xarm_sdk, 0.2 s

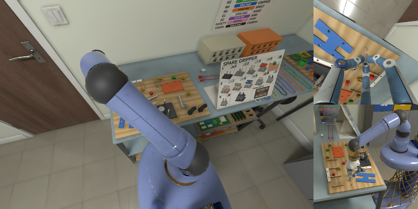R 529 254 113, 1 0 -100, 100 -1 1, 9, tips 0 -12 146, 11 6 145, -11 7 146. Base. Head -15 57. Camera 7 133 728, 52 -14 -84, -27 -96 0
arm.set_servo_cartesian([529.3, 254.2, 113.1, 179.5, -0.3, 89.6])
arm.set_gripper_position(55)
arm.move_thumb(0.0, -12.2, 145.9)
arm.move_index(10.6, 5.9, 145.4)
arm.move_middle(-11.3, 7.5, 145.9)
base.move(0.0, 0.0, 0.0)
head.move(-15.4, 57.2)

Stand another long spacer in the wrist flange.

arm.set_servo_cartesian([528.9, 252.6, 145.9, 179.6, -0.2, 89.6])
arm.set_gripper_position(97)
arm.move_thumb(0.0, 11.4, 130.9)
arm.move_index(-16.9, -9.1, 123.9)
arm.move_middle(17.2, -11.0, 122.4)
base.move(0.1, 0.0, 0.0)
